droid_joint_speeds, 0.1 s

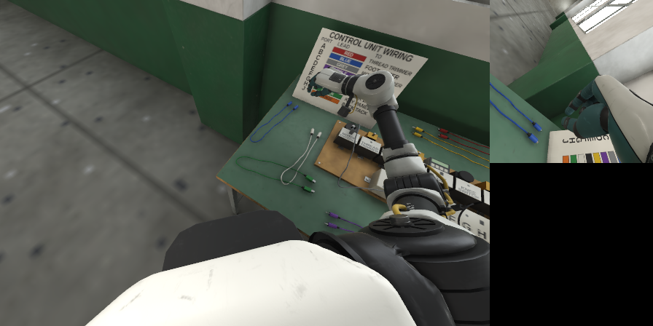R joints 22 52 76 -85 49 108, 580 -404 181, 53 1 -85, 66 62 42, 0, tips 15 37 125, 16 56 126, 7 44 74, -9 40 66, -21 39 59. Torso joints 294. Base. Head -12 57. Camera 95 -20 614, 46 -11 -88, -21 -98 1

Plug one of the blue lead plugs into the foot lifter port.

[0.00, 0.00, 0.00, 0.00, 0.00, 0.00, 1.00, 0.000, 0.000, 0.000, 0.000, 0.000, 0.000, 0.000, 0.000, 0.000, 0.000, 0.000, 0.000, 0.000, 0.000, 0.000, 0.000, 0.000, 0.000, 0.00, 0.00, 0.00]
